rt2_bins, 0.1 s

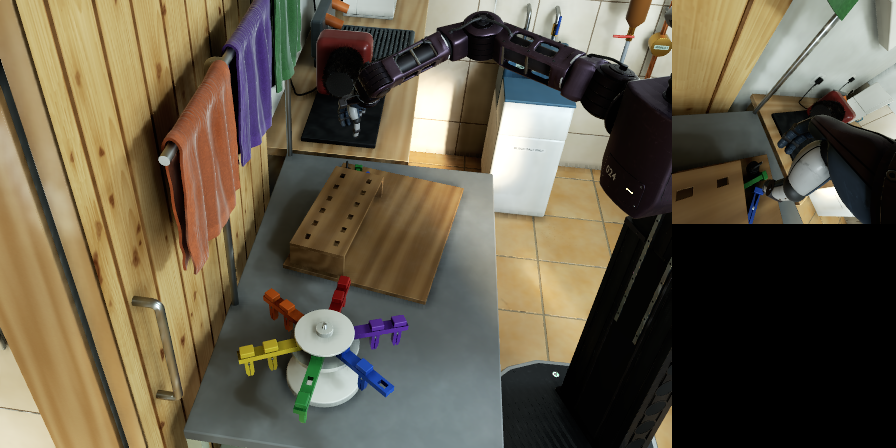R 517 -499 202, -1 0 -100, 14 -99 0, 43, tips 13 11 104, 20 67 105, 6 67 105, -9 34 55, -18 33 50. Base. Camera 958 851 1093, -22 -73 -65, -96 28 2

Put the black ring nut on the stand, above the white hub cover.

0 125 117 117 128 128 119 119 128 128 128 128 128 128 128 128 128 128 128 128 128 128 128 128 128 128
